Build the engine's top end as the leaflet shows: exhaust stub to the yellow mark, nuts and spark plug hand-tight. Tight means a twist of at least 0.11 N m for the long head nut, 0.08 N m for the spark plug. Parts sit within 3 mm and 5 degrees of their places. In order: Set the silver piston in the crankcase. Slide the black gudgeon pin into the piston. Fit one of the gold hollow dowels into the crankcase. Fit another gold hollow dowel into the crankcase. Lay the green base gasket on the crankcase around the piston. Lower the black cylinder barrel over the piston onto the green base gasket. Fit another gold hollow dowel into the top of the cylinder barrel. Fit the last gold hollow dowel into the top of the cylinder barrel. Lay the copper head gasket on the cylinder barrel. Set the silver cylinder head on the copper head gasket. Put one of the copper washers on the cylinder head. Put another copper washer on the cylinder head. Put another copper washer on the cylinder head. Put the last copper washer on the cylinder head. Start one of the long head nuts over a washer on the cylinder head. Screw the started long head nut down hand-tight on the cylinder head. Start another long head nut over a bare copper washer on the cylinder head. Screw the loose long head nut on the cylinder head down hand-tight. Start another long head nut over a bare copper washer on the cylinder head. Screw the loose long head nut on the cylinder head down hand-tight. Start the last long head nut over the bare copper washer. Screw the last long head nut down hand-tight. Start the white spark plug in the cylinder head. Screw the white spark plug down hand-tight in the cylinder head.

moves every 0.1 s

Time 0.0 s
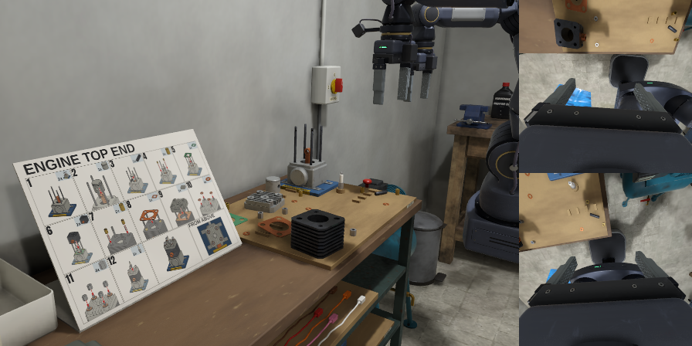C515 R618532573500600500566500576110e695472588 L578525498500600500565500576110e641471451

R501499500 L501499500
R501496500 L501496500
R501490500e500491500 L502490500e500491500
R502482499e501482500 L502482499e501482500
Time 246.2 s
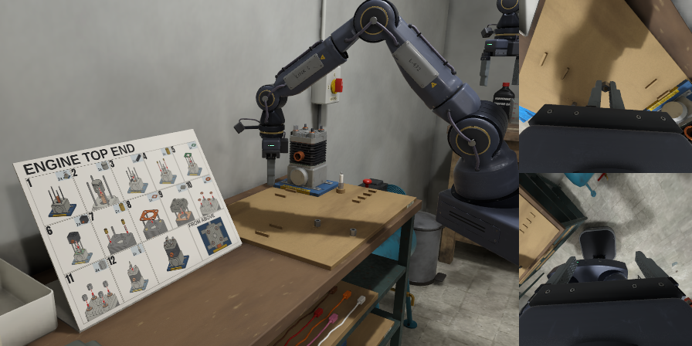C515 R684522586500600500595500530110e748461540 L512584537500600500499500600013e571481512

L521464528500476500500
L521464529500475500500
L521464529500475500500
L521464528500476500500
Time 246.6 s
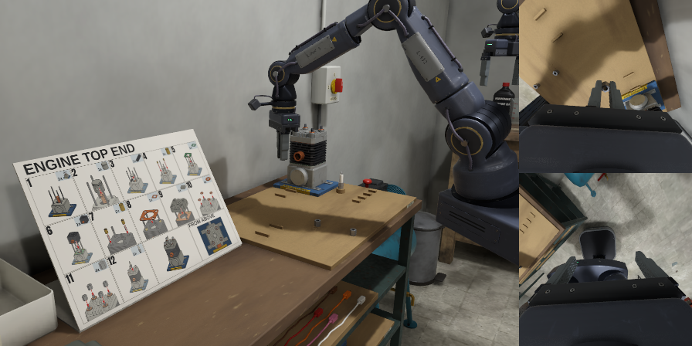C515 R684522586500600500595500530110e748461540 L520569550500600500465500594013e579474514

L521464529500476500500
L522466530500475500500
L523471531500475500500
L524475533500475500500
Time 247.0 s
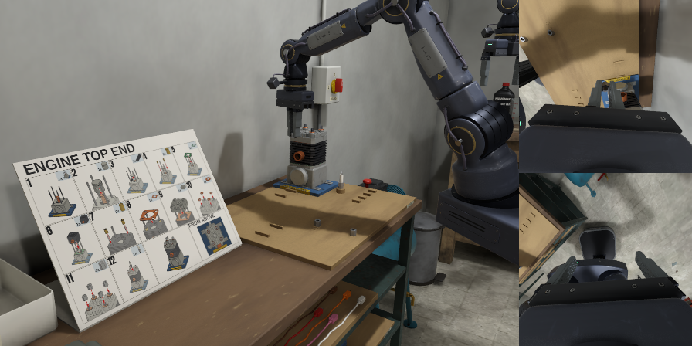C515 R684522586500600500595500530110e748461540 L529556563500600499435500576013e586470516

L525480534500476500500
L526485536500475500500
L527490538500475500500
L528495539501475500500
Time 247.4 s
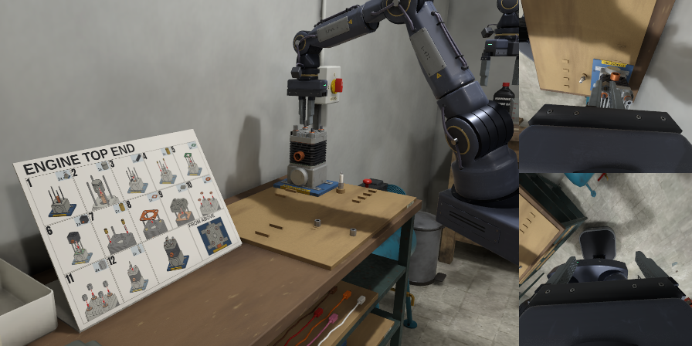C515 R684522586500600500595500530110e748461540 L539551578500600499413501549013e591470523

L528498539501476500500
L529499540500476500500
L527500537500477501500
L521503528500482501500
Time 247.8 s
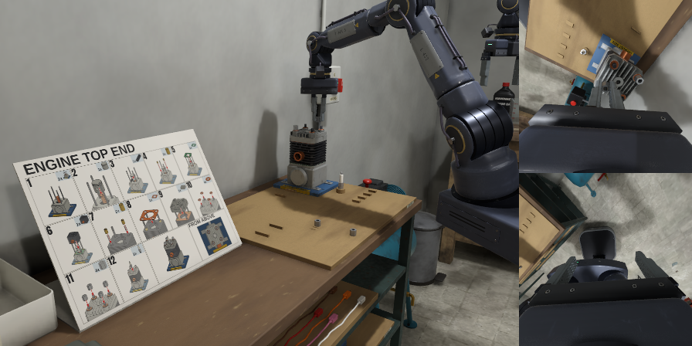C515 R684522586500600500595500530110e748461540 L550551594500600499401500517013e595472533

L514504518501488500500
L507503508
hold
L501500499500500500500
L500499499
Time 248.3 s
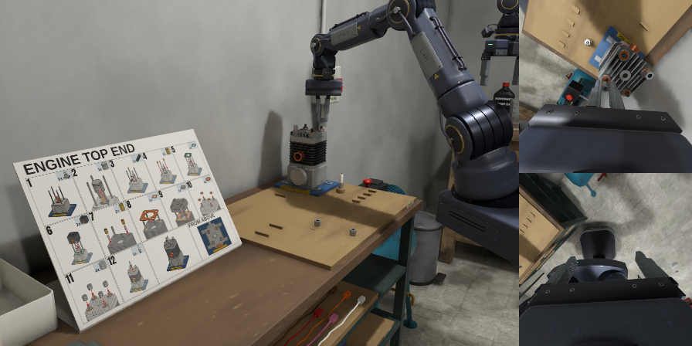C515 R684522586500600500595500530110e748461540 L553552598500600500400500510013e597473536

hold
hold
L500501498
L500503498
